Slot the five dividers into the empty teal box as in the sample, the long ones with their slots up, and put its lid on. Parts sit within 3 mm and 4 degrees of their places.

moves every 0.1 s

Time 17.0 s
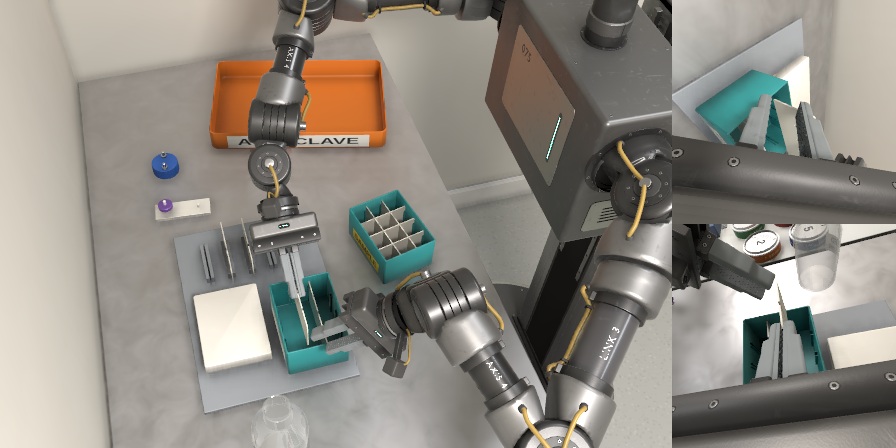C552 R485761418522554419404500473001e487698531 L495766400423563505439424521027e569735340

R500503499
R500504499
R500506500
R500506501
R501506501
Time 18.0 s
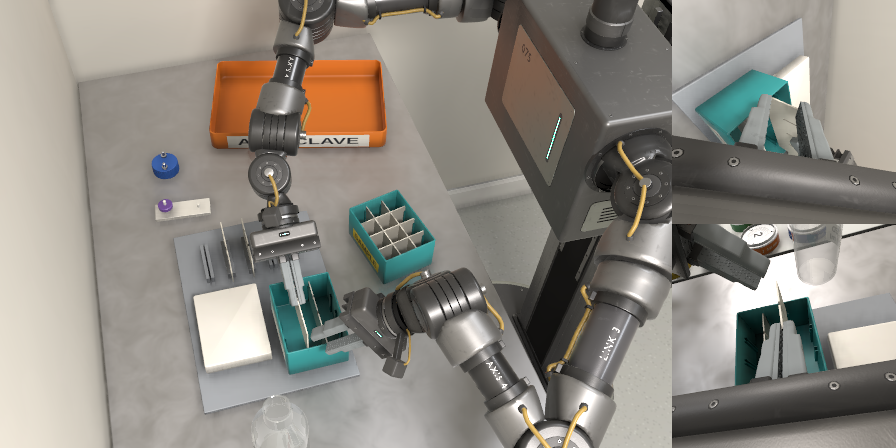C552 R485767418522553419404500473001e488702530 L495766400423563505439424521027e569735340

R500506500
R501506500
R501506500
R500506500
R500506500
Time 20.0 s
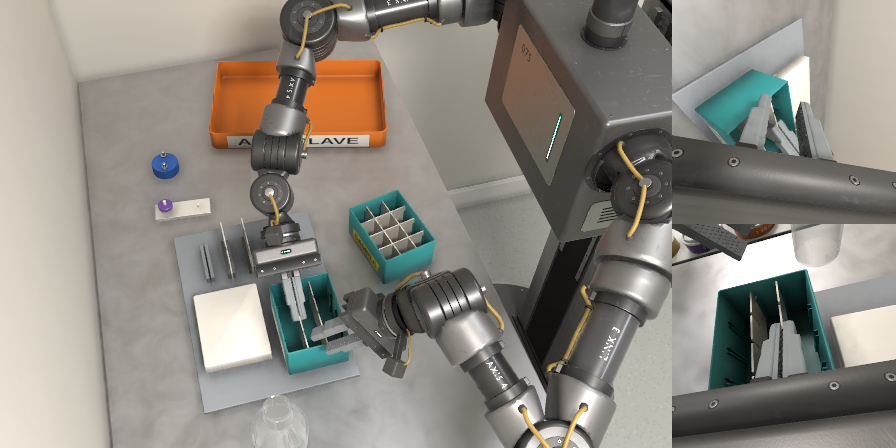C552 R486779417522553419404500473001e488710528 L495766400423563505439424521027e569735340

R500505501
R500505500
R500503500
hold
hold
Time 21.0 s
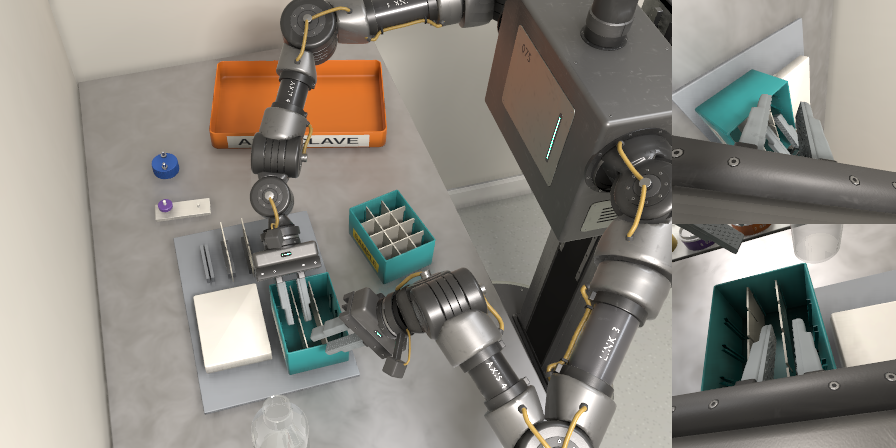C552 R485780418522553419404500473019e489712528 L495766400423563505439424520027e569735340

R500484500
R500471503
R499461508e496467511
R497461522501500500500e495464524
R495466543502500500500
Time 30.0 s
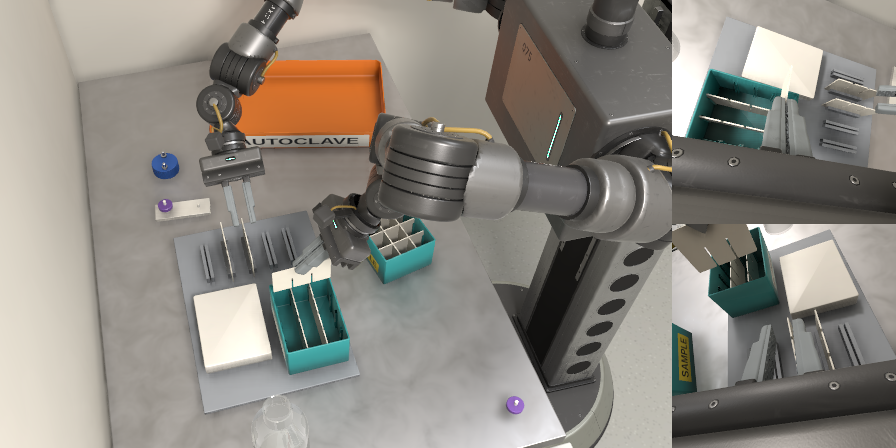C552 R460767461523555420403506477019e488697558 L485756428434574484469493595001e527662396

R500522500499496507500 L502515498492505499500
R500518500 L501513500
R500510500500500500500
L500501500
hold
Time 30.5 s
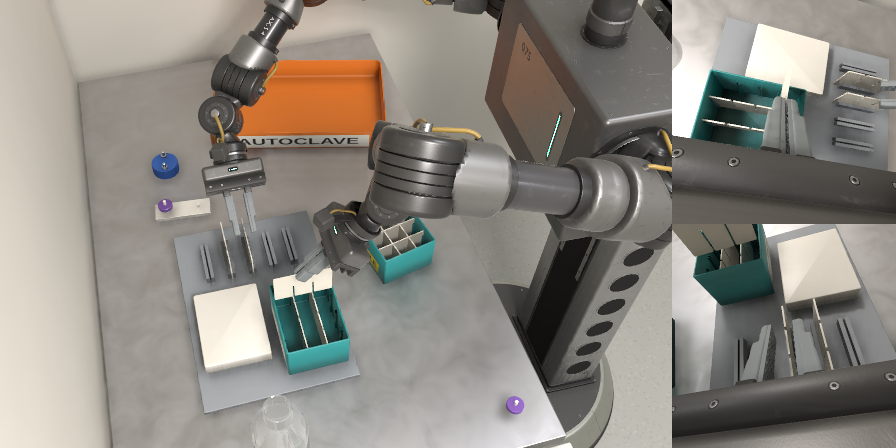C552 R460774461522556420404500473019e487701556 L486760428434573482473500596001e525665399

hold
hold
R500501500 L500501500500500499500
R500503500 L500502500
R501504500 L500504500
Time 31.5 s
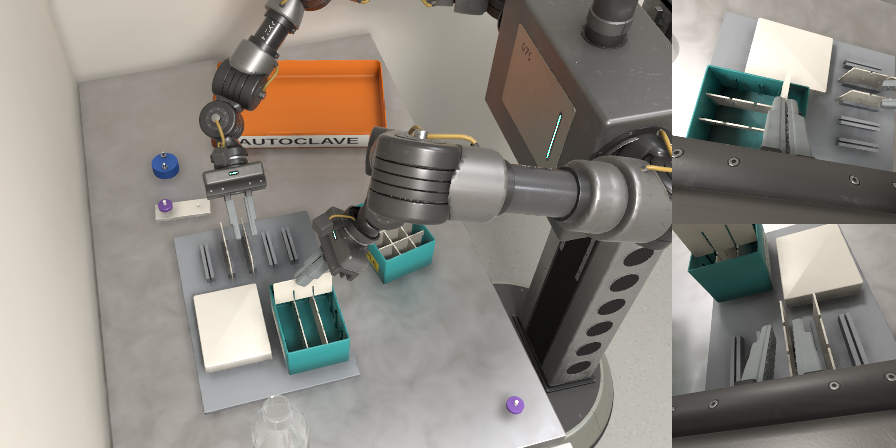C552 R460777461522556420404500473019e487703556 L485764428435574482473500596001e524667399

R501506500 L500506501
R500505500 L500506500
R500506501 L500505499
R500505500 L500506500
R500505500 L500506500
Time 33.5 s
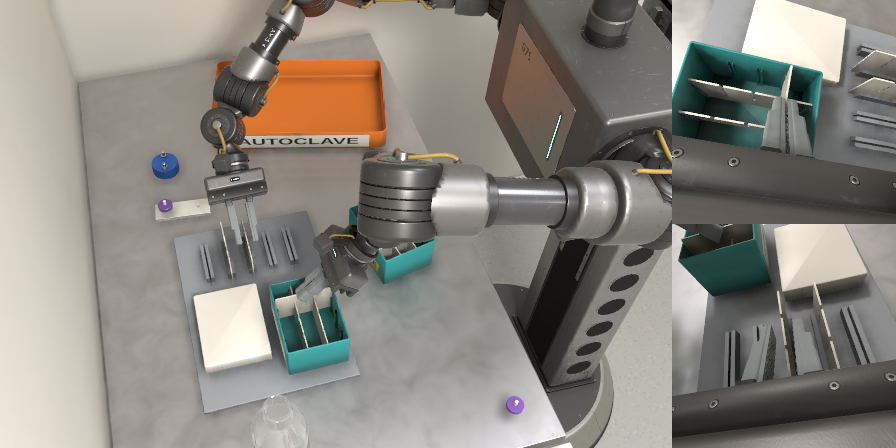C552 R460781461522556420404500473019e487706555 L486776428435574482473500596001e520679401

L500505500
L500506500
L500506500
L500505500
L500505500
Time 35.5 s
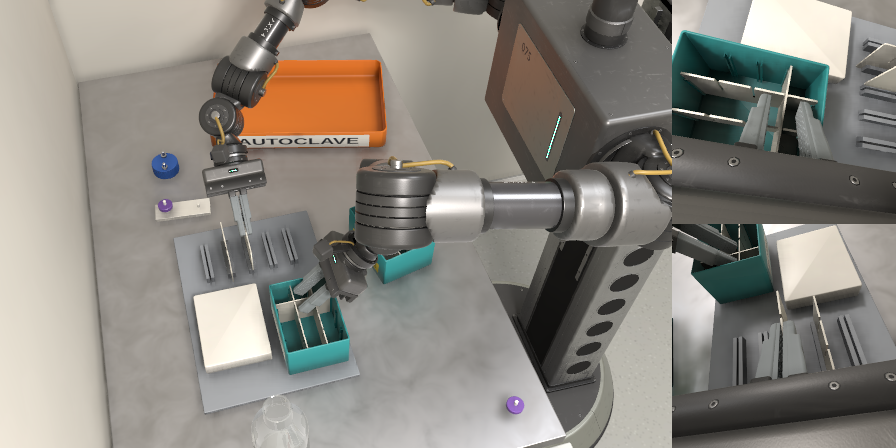C552 R460773461522556420404500474001e487702556 L486779428435574482473500596027e519682401

R500454499500502496500 L500477500501499500500e505478498
R500464497501506489500 L499468501503498500500e508471495
R500479495502513479500 L499467502509494502500e510471488
R498487493502520470500 L497472504518488504500
R497492491503525463500 L495477507526483505500
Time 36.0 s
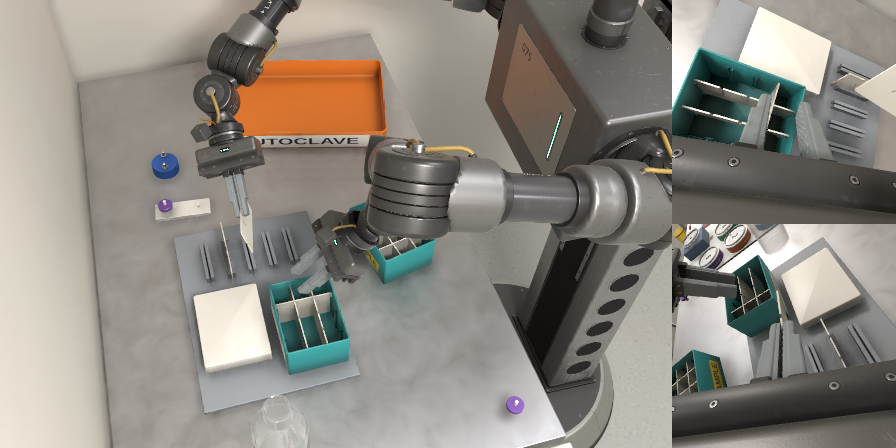C552 R460760459522552418404526490001e488696560 L485766429434574486465487593027e523671396

R496495491503526460500 L494480508531480506500
R496496490503527458500 L494481508533478507500
R497497490503527458500 L493483508534477507500
R497496490504527459500 L493484509534477507500e506502480
R496497490504527459500 L492484509534478507500e505503484
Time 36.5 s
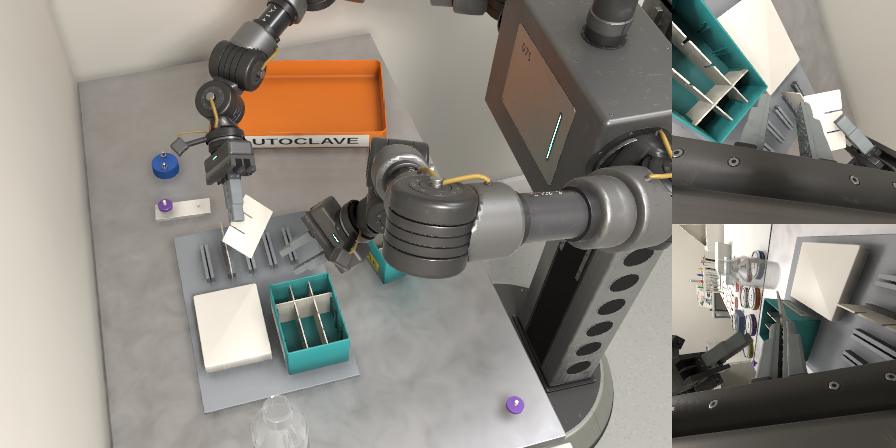C552 R457757454516544411456583533001e489706563 L481756433427568502440435547027e527670383

R495497490504527459500 L491485509534478507500
R495498490503527460500e501514500 L491487508533478507500
R495498489503526461500 L489488507533478507500
R496498489503524464500 L488488507532479507500
R496498490502519471500 L487492506529481506500
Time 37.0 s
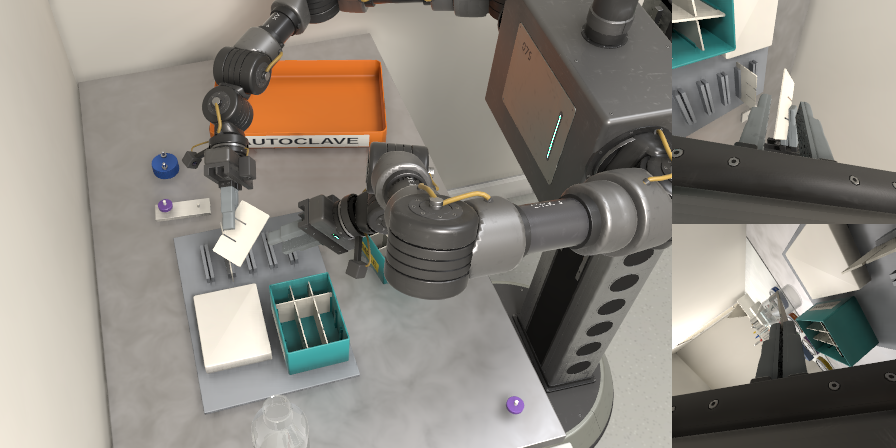C552 R455756449505543410532585542001e490713563 L476749437417555507445419481027e528674379

R496498491502513480500 L485497505522485505500e496510504
R497499493501508488500 L480504505515490503500
L474511504
R500500499500501498500 L474514502
L479513501
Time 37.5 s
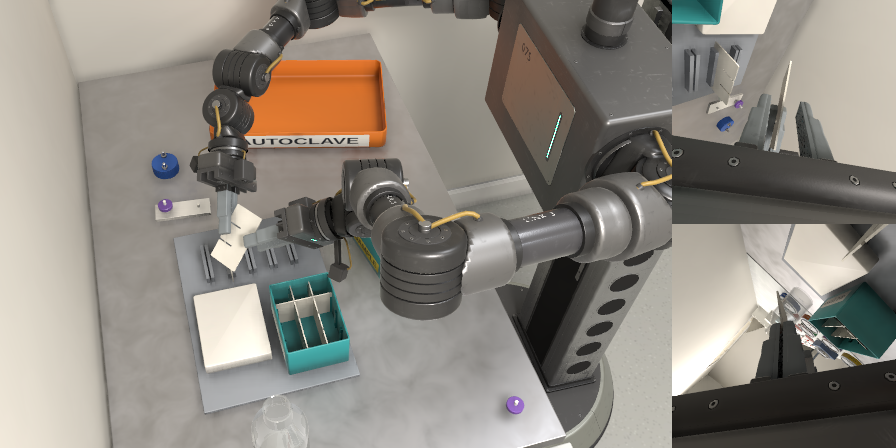C552 R454756446502544410549578539001e490715561 L465753439414551506451422460027e526683378

L487508501
hold
hold
hold
hold
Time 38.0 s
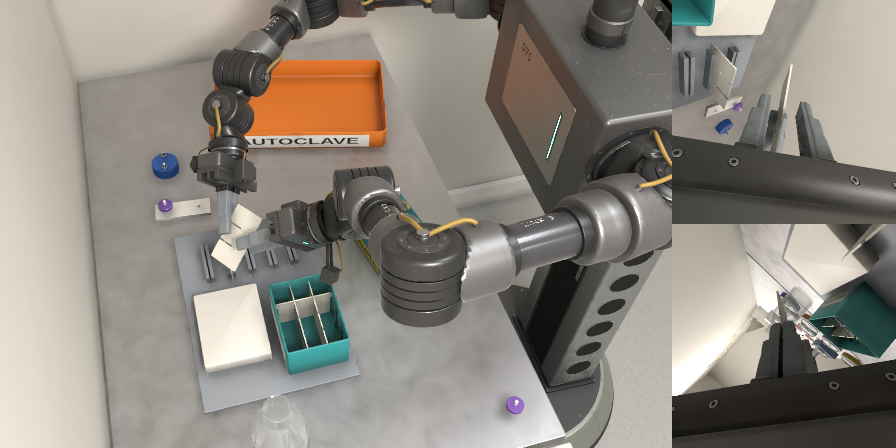C552 R454756446502544410549578539001e489715560 L462755439414551507451422461027e526686377

L500500499500500500472
hold
hold
hold
hold
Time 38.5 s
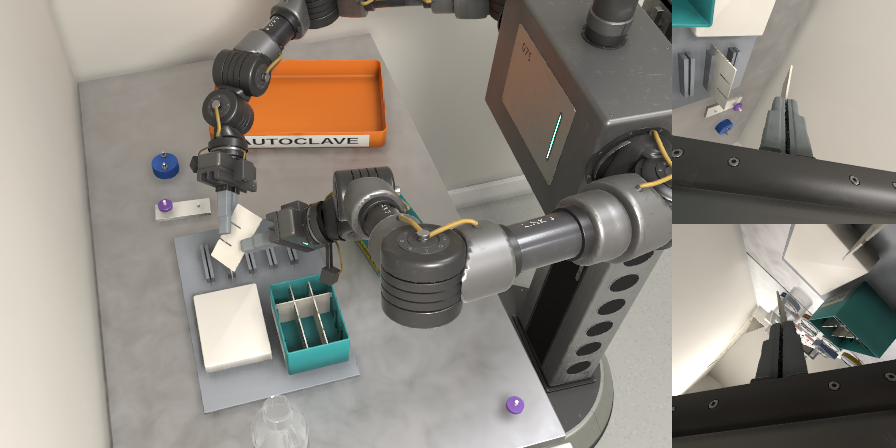C552 R454756446502544410549578539001e489715560 L462755439414551507451422461001e526686377

hold
hold
hold
R500500500500500500518
hold
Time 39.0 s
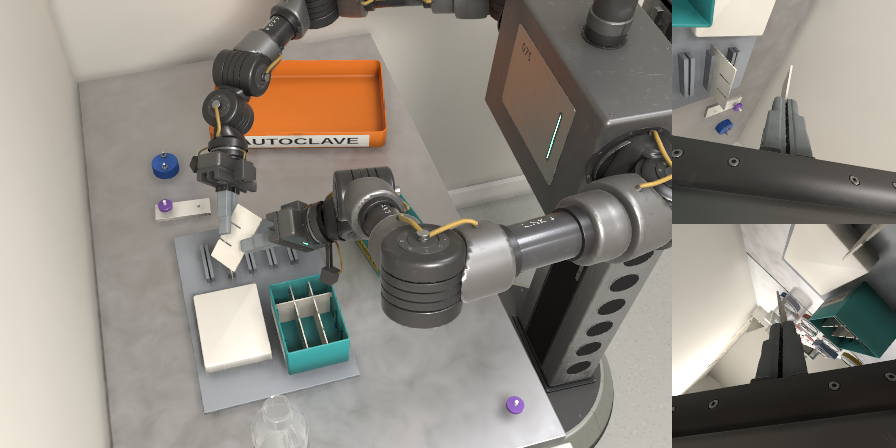C552 R454756446502544410549578539001e489715560 L462755439414551507451422461001e526686377

hold
hold
hold
hold
R500497505 L503498500e499495503
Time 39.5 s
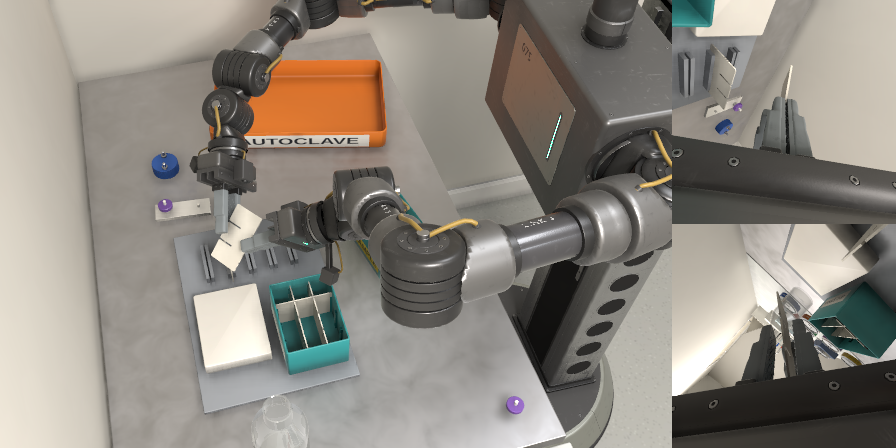C552 R454756446502544410549578539019e489715560 L462755439414551507451422461001e526686377

R500492514 L509494500
R500489522500498503500 L517490499498501500500
R500489524499495508500 L523488497494504499500
R499494520498489517500 L524489493487509497500
R499500512498482527500 L521494489478514495500
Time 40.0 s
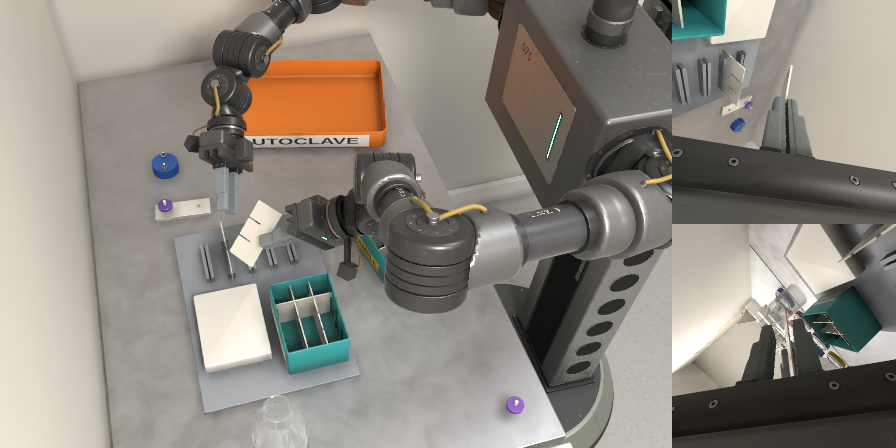C552 R454752456505543410532585542019e491712568 L472750437416554507446420475001e528679377

R498505506497477535500 L518498487472518494500e508475498
R497507503497475538500 L515500487469520494500e508476498
R497509503496474540500 L515500487468521494500e507479499
R498509502496474541500 L514501486468522493500e506482503
R498510502496474541500 L514502486468521493500
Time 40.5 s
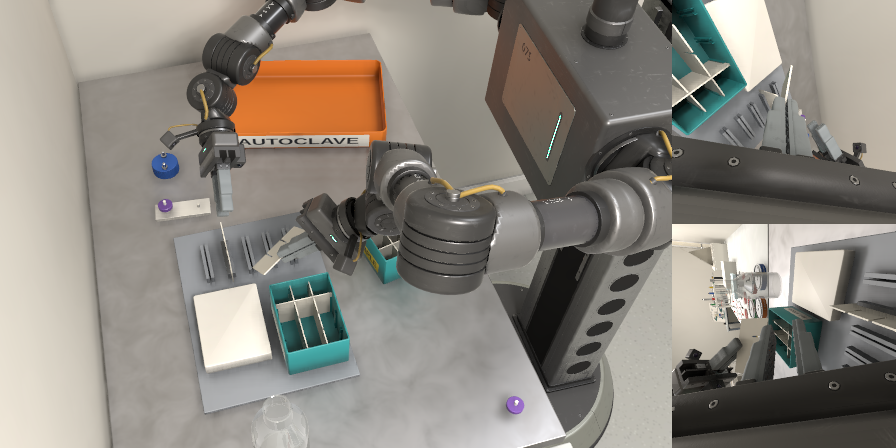C552 R452756458515543411455583532019e489707564 L479750430425566503440430538001e531668377

R498511501496474541500 L512503485468521493500
R497512501496474540500 L512504486468521493500
R497513501497474541500 L512505486468522493500
R497513501497475540500 L511506486469521494500e498488518
R497514501497475539500 L510507486470520494500
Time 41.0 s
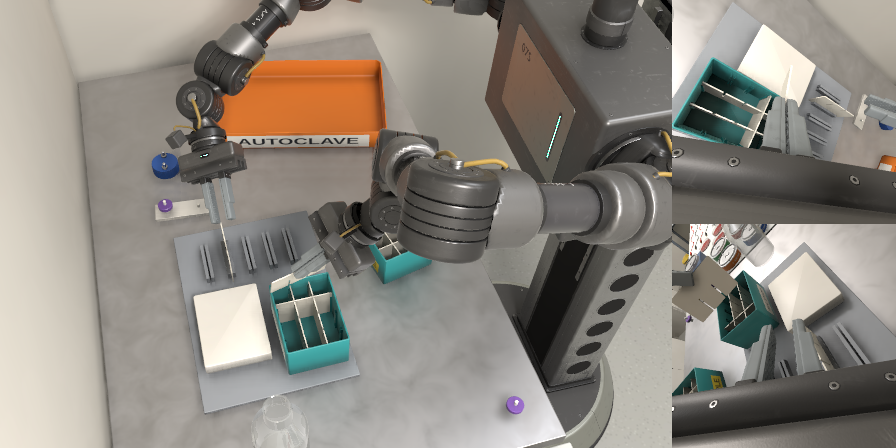C552 R451762458522550416408538499019e487702556 L485752424432573493455467583001e532662382

R498517501497478534500 L509509487473518495500
R497520500497483526500 L507512490478514495500
R498523500498490516500 L504515493485510497500
R499523500 L501516497
R500517500500499502500 L501512499498501500500
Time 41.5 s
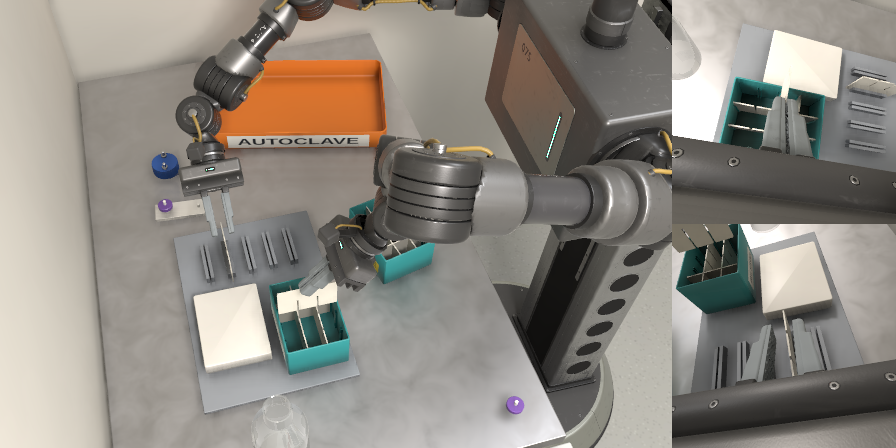C552 R450773458522554419404500474019e487704550 L488759420435574483474500597001e528663389

R501509499 L501506500
hold
hold
hold
hold
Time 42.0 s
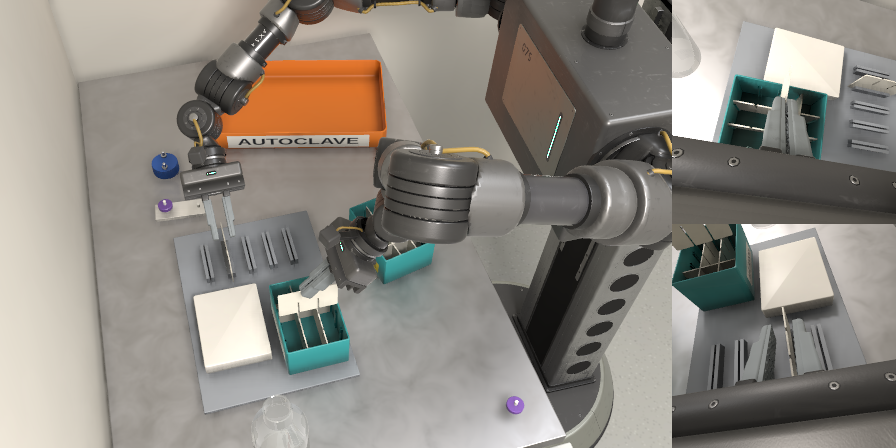C552 R450774458522555419404500473019e487706549 L488760420435574482474500596001e527665390

R500501500 L499501501
R500503501 L499503501
R501504501 L500504501500500499500
R501504500 L500505500
R500504500 L500505500
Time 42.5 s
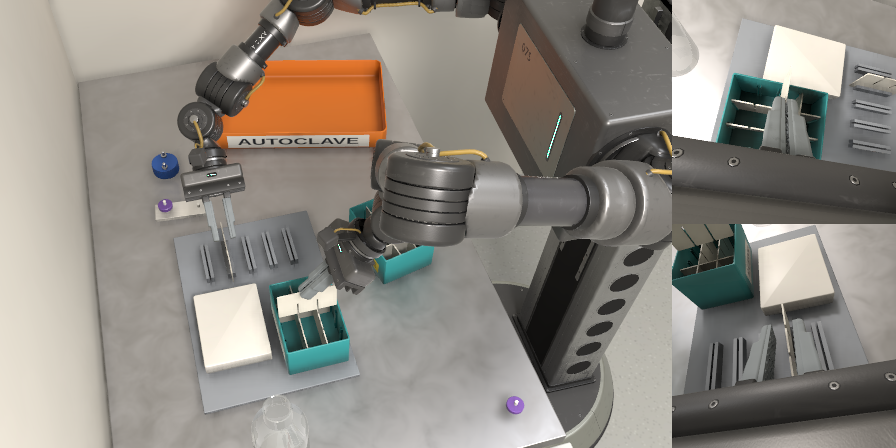C552 R450776458522555419404500473019e487706549 L488762420435574482474500596001e527666390

R500505500 L501506500
R500505500 L501506500
R500505500 L500506500
R500505500 L500506500
R500505500 L500506500
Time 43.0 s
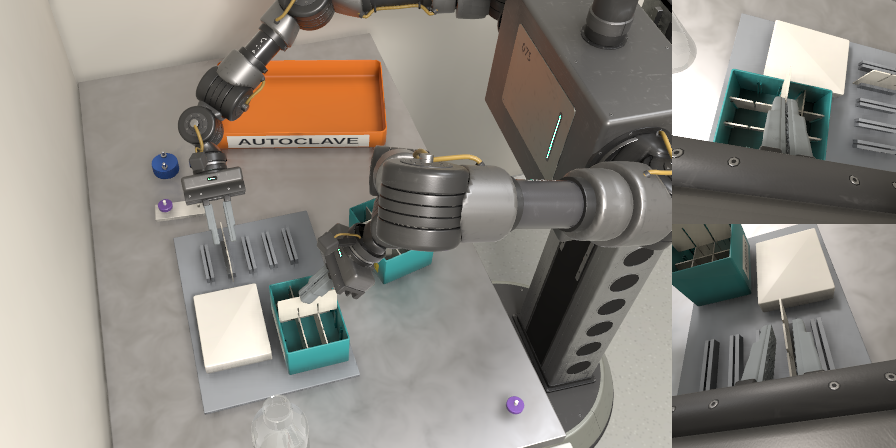C552 R450778458522555419404500473019e487708548 L488765420435574482474500596001e526669390

R501506499 L500506500
R501506500 L500505500
R501506500 L500505500
R500504500 L500505500
L500506500
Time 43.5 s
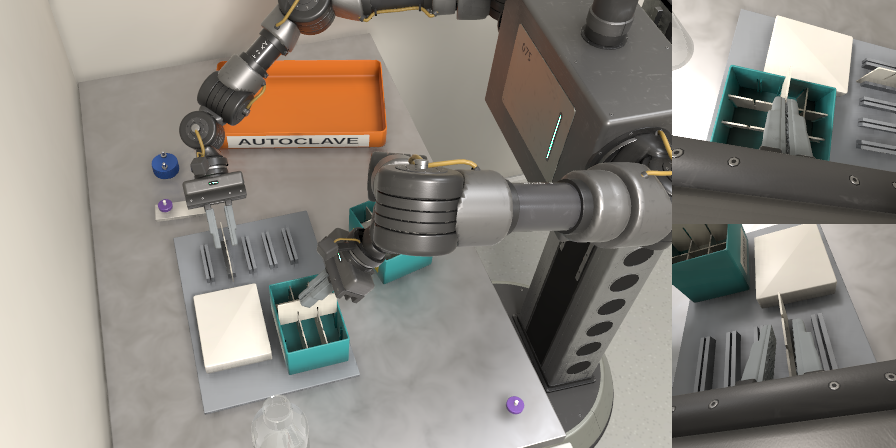C552 R450781458522555419404500473019e487710547 L488768420435574482474500596001e525671390

R499501500 L501506500
L501506500
R500500500 L500505500
L500505500
L500506500e498503505
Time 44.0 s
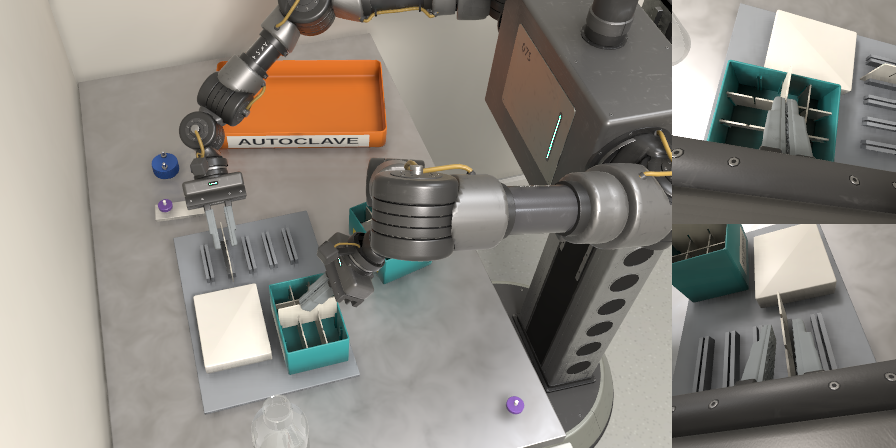C552 R450781458522555419404500473019e487711547 L488770420435574482474500596001e524674391

L500506500
L500506500
L501505500
L500505500
L500505500
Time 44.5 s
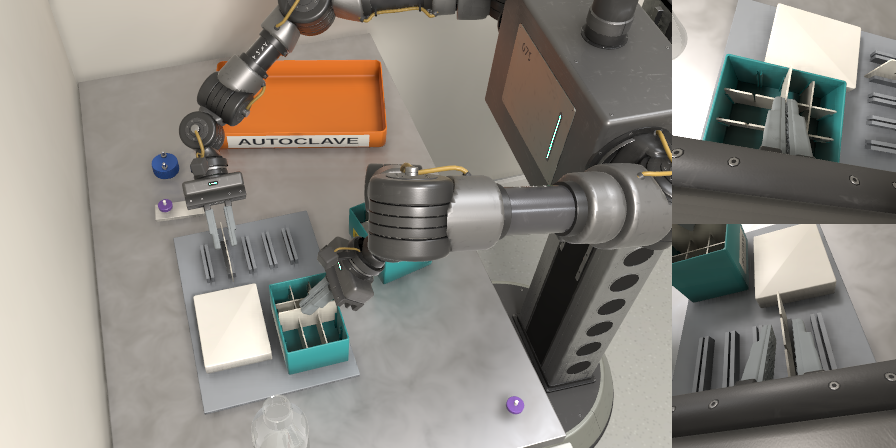C552 R450781458522555419404500473019e487711547 L488773420435574482474500596001e523676392

L500506500
L501506500
L501506500
L500506500
L500506500
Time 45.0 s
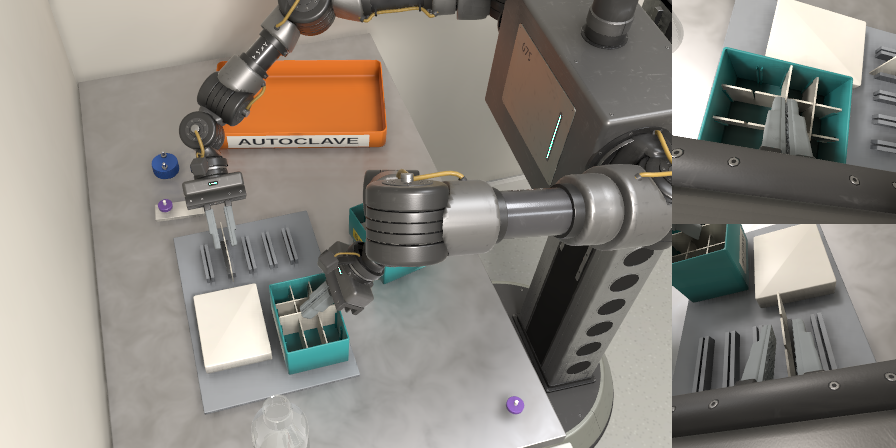C552 R450781458522555419404500473019e487711547 L488776420435574482474500596001e522679392

L500505500
L500505500
L500506500
L500506500
hold
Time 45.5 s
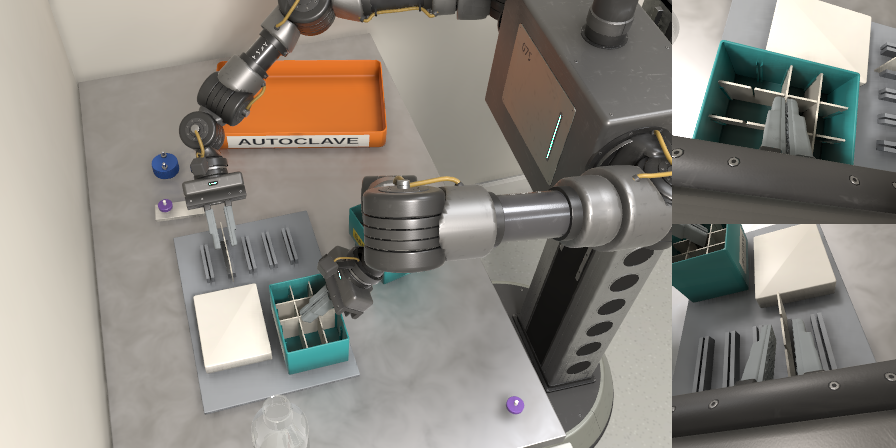C552 R450781458522555419404500473019e487711547 L488779420435574482474500596001e522682392

hold
R500500500500500500481 L501501500500500500527
hold
hold
hold
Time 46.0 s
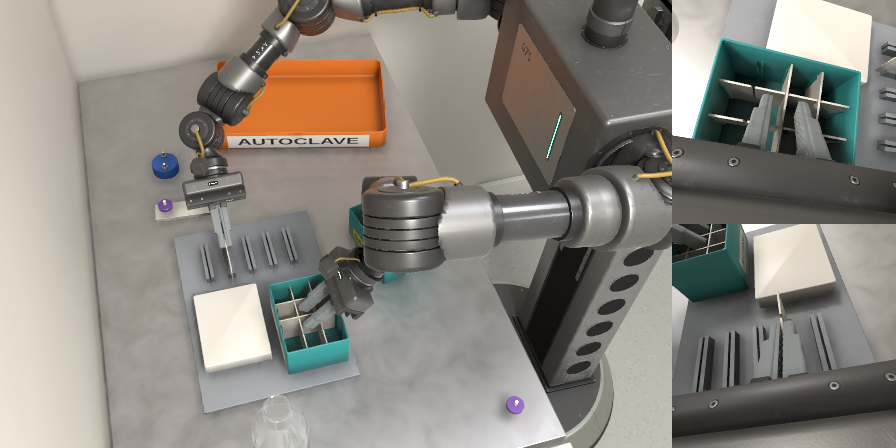C552 R450781458522555419404500473002e487711547 L488780420435574482474500596028e521682392

hold
hold
R500498500
R500489500
R500477500 L500498500
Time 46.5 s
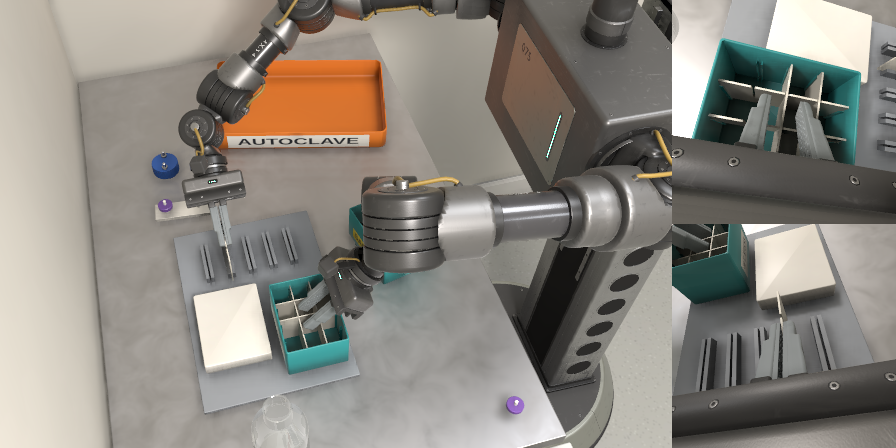C552 R450780458522555419404500473001e487710548 L488780420435574482474500596027e522682392

R500461500 L500491500
R501453500500501498500 L500483501
R501458499501505493500 L500472501502499501500
R502472497502509485500 L500465502505496501500
R502485495502516474500e500499506 L498466506513490503500
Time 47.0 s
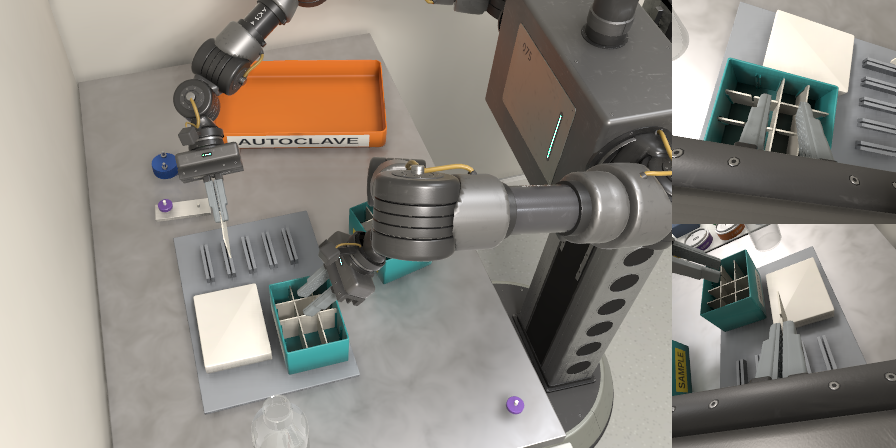C552 R450761457522553418403513482001e487698552 L488768420435574483470495595027e524674390

R502491493502523465500e501508509 L495472510523484504500e512480483
R503495492503526460500e502515512 L493478514530480506500e511489478
R503494492503526460500 L493480514532479507500e510495478
R503496492504527459500 L493482515533478507500e508499480
R503496492504527459500 L492483514533478507500
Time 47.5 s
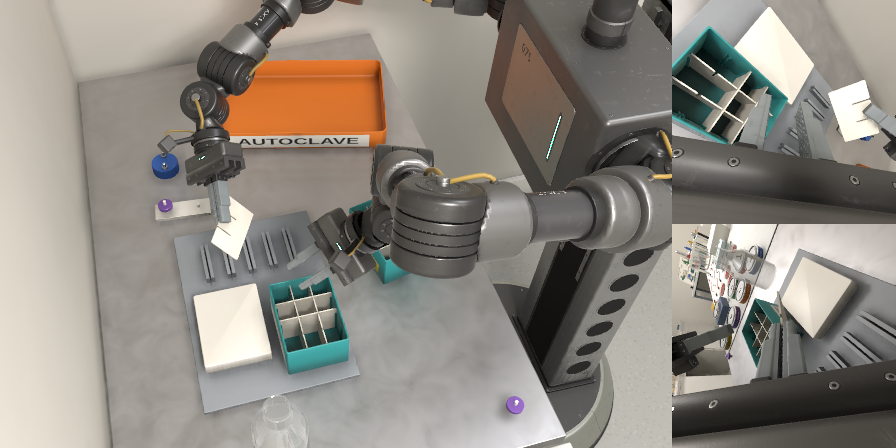C552 R452758454518545413429567520001e488704557 L485758426431572496447452569027e529668381

R502497492503527459500 L491485515533478507500
R502498492503527459500 L491487514533478507500
R503498491503527458500 L489486515534478507500
R502497491503526460500 L489487514533478507500e497506501
R503498491503525463500 L488489513533478507500e495506507
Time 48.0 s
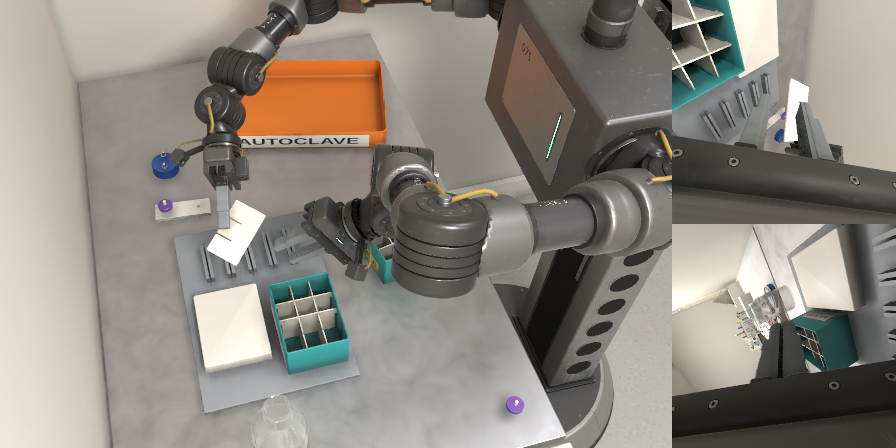C552 R453757449506542410512590543001e489713561 L479750434420560507440420501027e530671378

R503497491503522467500 L486491513531479507500e493507511
R503498493502516475500 L483496511526483505500e493512508
R503497493501511483500 L480501509520487504500
R502500496501506491500 L475509505511493503500
L472515503
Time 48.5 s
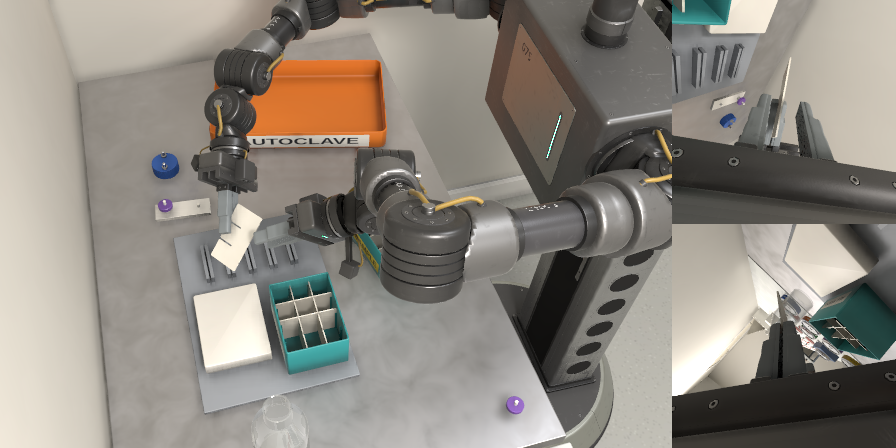C552 R454756446500544410549578539001e490716561 L468751438414551506451422461027e526678380

R500499499 L475514501e498520493
L483510502500500500500e499511498
L492505502e500503500
Le500501500
L500500500
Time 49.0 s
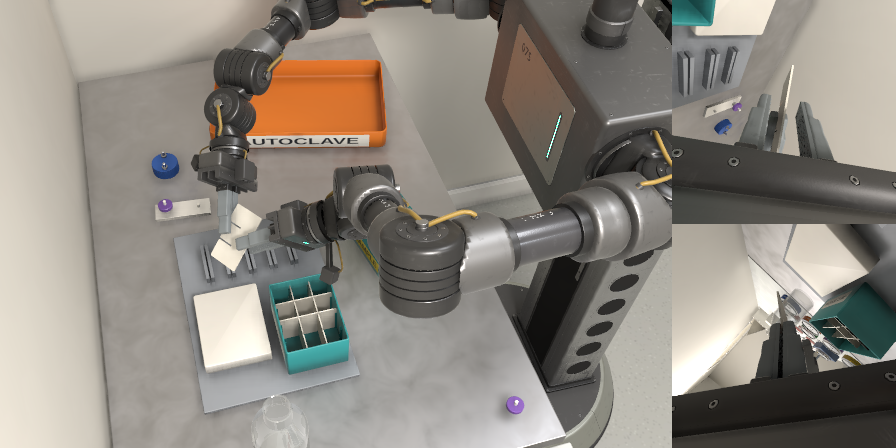C552 R454756446501544410549578539001e490716561 L462755439414550506451422460027e526684379

hold
hold
L500499500500501500472
hold
L500499499
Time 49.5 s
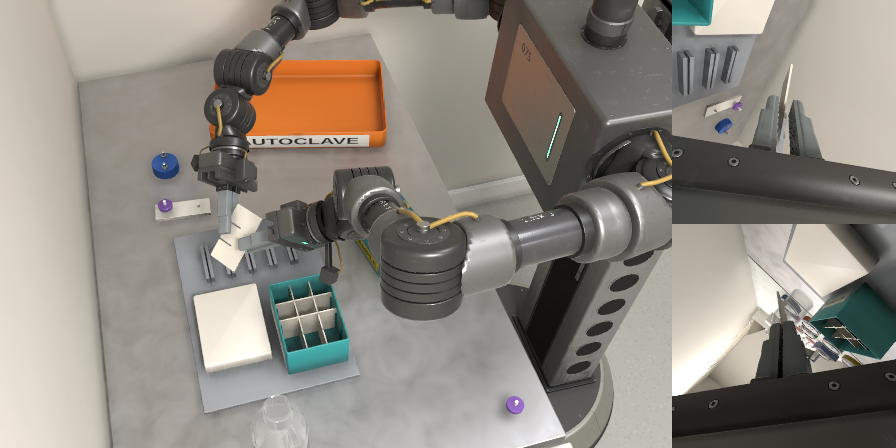C552 R454756446501544410549578539001e490716561 L462754439414550507451422461005e526683378

hold
hold
hold
hold
hold
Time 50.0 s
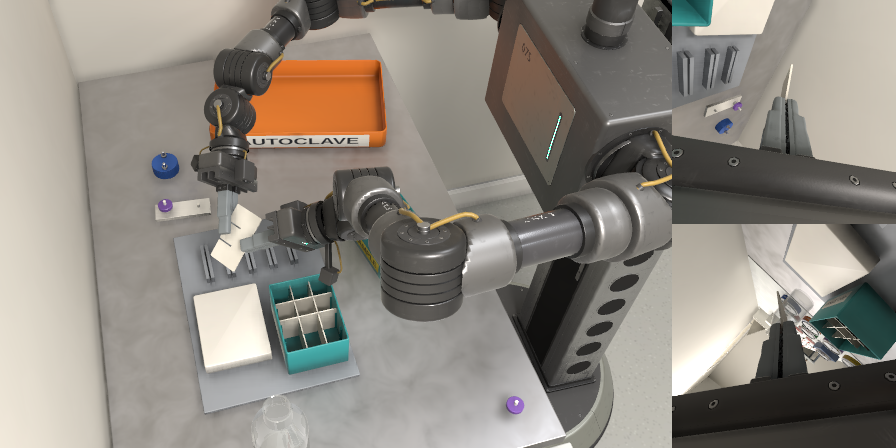C552 R454756446501544410549578539001e490716561 L462754439414550507451422461001e526683378

R500500500500500500518
hold
hold
hold
hold
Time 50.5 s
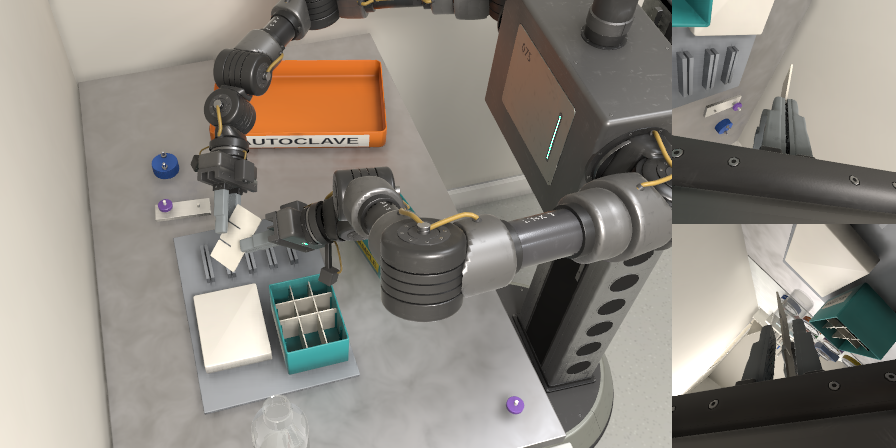C552 R454756446501544410549578539019e490716561 L462754439414550507451422461001e526683378

hold
R501499501 L505497500
R501499503 L514492499
R500497505 L523487495494504499500
R501496507 L530486489484510497500
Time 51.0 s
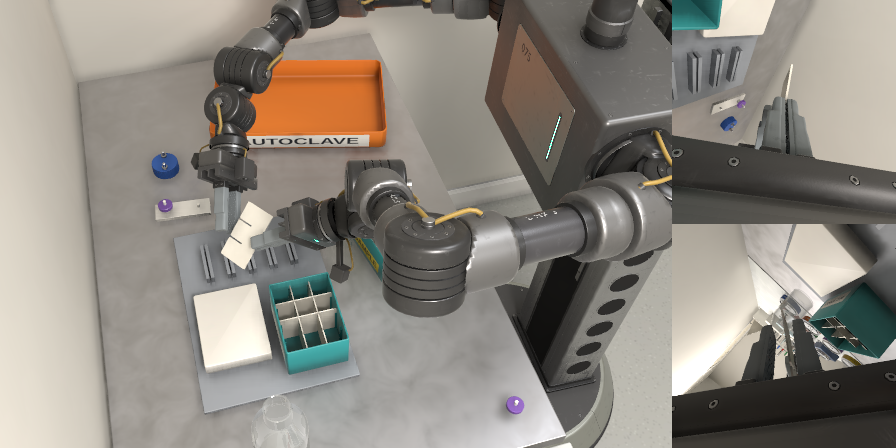C552 R454755448500544410549578539019e490716562 L468751438415552508449421467001e527681377

R501495509 L531489483474517495500
R501495511 L528494479466522493500e514468491
R500494512 L523498476462525492500e515471490
R500494512 L519501476461526492500e513475494
R499496510500499501500 L518503476461526492500
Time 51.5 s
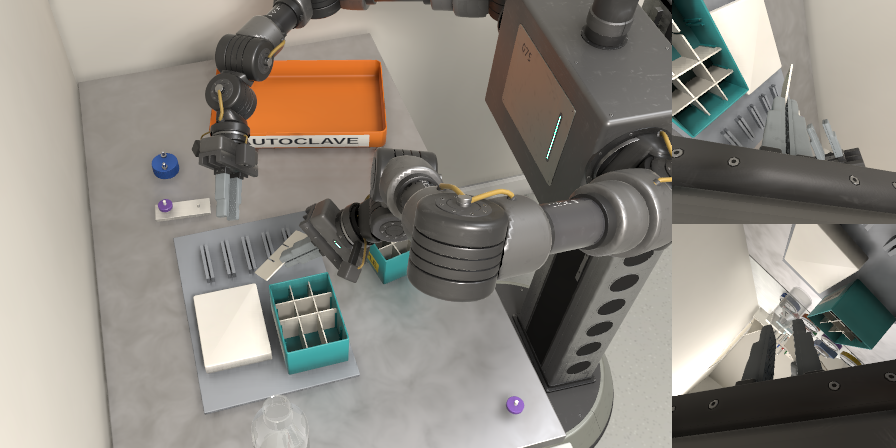C552 R454753453500544410549578539019e491714567 L481749427425566504440429537001e534666373

R499498505500497503500 L516504476461526492500
R499501501499496504500 L515505475461526492500
R499502498499496504500 L515507474460526491500
R498503497 L514511475462525492500e496490517
R499502497500498502500 L511515479466522493500
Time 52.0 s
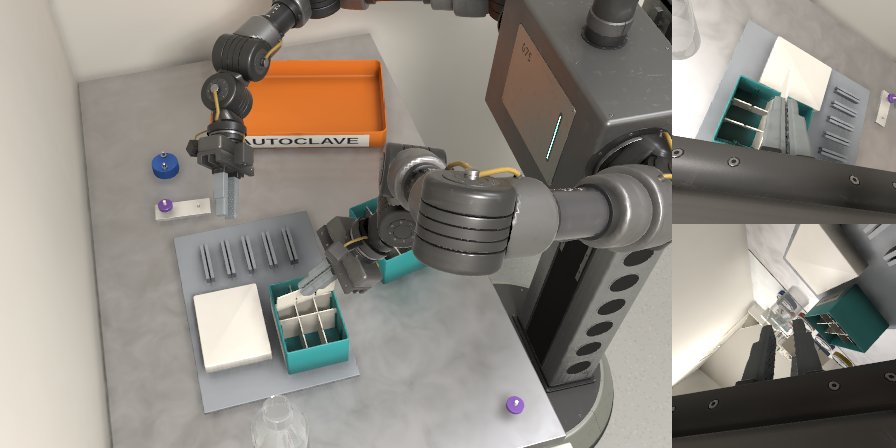C552 R453753453503544410542581541019e491714567 L489753415434574488463482591001e535660377

R499502499 L508519485475516495500
L504521492486509497500
L502518497495503499500
L500509499
hold
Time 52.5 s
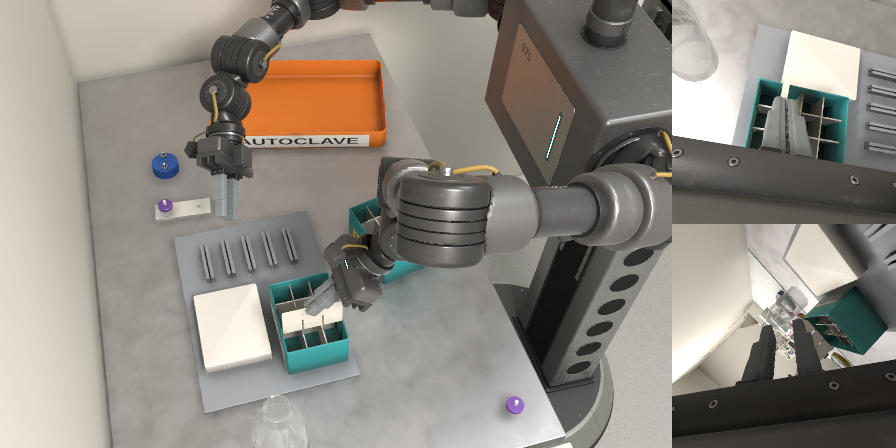C552 R453754453503544410541581541019e490714566 L490761411435574482474500597001e530664382

hold
hold
hold
L500501500
L500502500
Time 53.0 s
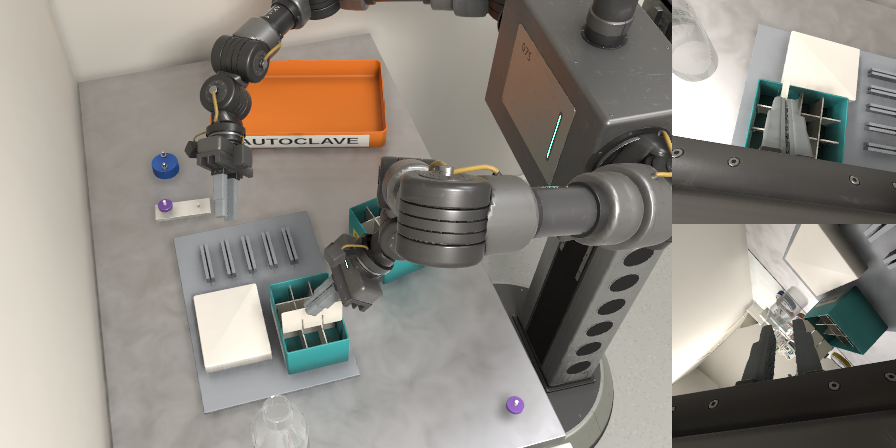C552 R453753453503544410541581541019e490714566 L490761412435574482474500596001e530664382

L500504501
L500505501
L500506500
L500506500
L500506500
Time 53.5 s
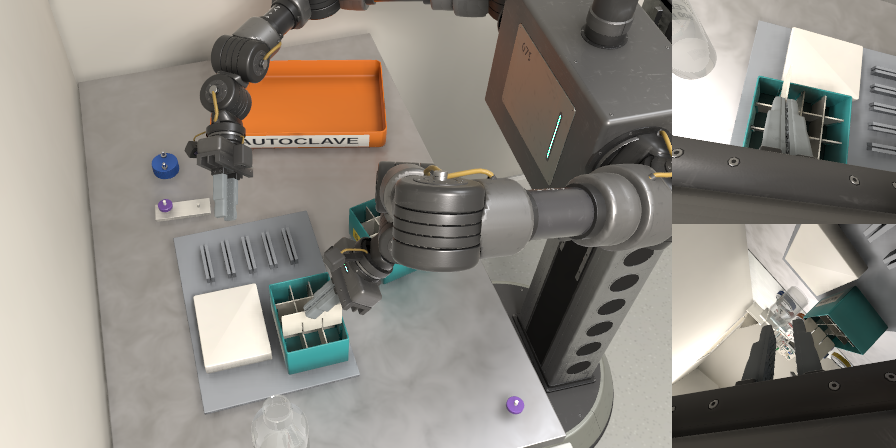C552 R453753453503544410541581541019e490714566 L490763412435574482474500596001e529667382

L500505500
L500505500
L500505500
L501506500
L501506500
